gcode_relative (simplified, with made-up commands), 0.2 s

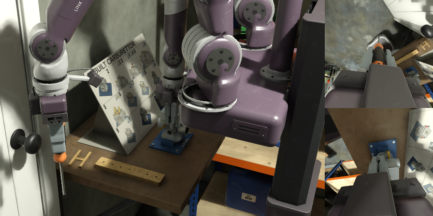R 267 -128 122, -1 0 -100, 100 1 -1, 8. L 321 391 321, -1 0 -100, 61 -79 0, 32. Base. Camera -191 1050 852, 34 -81 -48, -92 -40 3

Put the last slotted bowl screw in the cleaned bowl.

T1 G91 G1 X0.1 Y-0.1 Z-3.5 A0.0 B0.0 C0.0 S5.4
T2 G91 G1 X0.0 Y0.0 Z0.0 A0.0 B0.0 C0.0 S23.1
